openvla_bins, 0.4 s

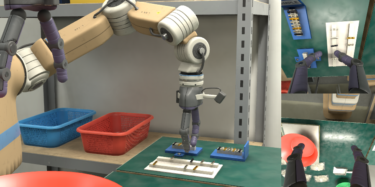R -149 -20 617, 0 99 16, 36 -15 92, 126, tips 0 -74 146, 0 74 147. L 125 126 1104, 1 99 17, -40 16 -90, 33, tips 0 25 146, 0 -24 147. Base. Camera 355, -1 -99 -16

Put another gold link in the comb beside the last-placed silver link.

128 128 128 128 128 128 255 128 128 128 128 128 128 130 142 79 127 132 127 66 128 128 128 128 128 128 128 128 128
